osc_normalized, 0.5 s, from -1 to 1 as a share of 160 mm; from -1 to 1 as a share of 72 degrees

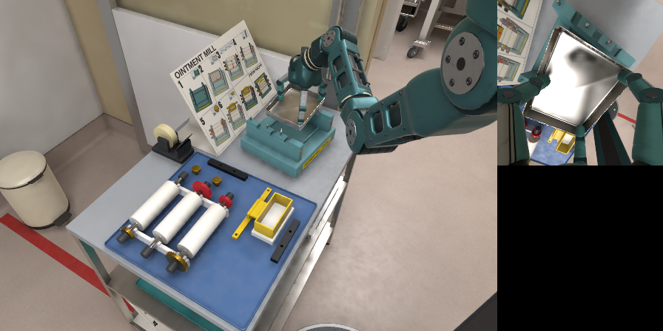R 614 -107 194, 11 -2 -99, -84 -53 -8, 123, tips 0 -61 153, 63 37 153, -65 38 153. Base. Camera -115 382 825, 64 -28 -72, -41 -91 0

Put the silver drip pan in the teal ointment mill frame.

[0.143, -0.023, 0.003, 0.019, 0.079, -0.068, -1.00, 0.000, 0.000, 0.000, 0.000, 0.000, 0.000, 0.000, 0.000, 0.000, 0.000, 0.000, 0.000]
